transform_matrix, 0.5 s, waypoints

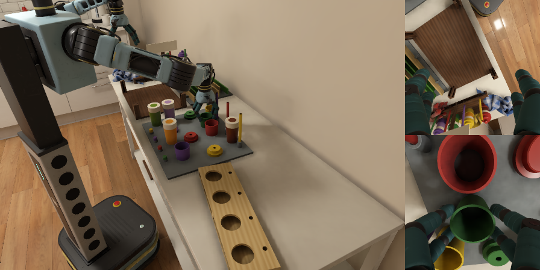R 508 -284 62, 0 0 -100, -85 53 0, 46, tips 19 -31 131, 19 32 131, -19 32 131, -19 -32 131. L 443 199 347, 4 3 -100, -62 78 0, 112, tips 19 66 131, 19 -66 131, -19 -66 131, -19 66 131. Base. Camera -314 -1065 707, 59 59 -55, 68 -73 -5
right matrix: -0.532 -0.847 0.004 0.508 -0.847 0.532 0.000 -0.284 -0.002 -0.003 -1.000 0.062; gripper: 0.046; thumb: 0.019 -0.031 0.131; index: 0.019 0.032 0.131; middle: -0.019 0.032 0.131; ring: -0.019 -0.032 0.131
left matrix: -0.782 -0.622 0.037 0.443 -0.621 0.783 0.030 0.199 -0.047 0.000 -0.999 0.347; gripper: 0.112; thumb: 0.019 0.066 0.131; index: 0.019 -0.066 0.131; middle: -0.019 -0.066 0.131; ring: -0.019 0.066 0.131
base: 0.000 0.000 0.000

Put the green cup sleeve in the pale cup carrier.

right matrix: -0.532 -0.847 0.005 0.508 -0.847 0.532 -0.001 -0.284 -0.002 -0.005 -1.000 0.080; gripper: 0.027; thumb: 0.019 -0.015 0.127; index: 0.019 0.007 0.124; middle: -0.019 0.007 0.124; ring: -0.019 -0.007 0.124
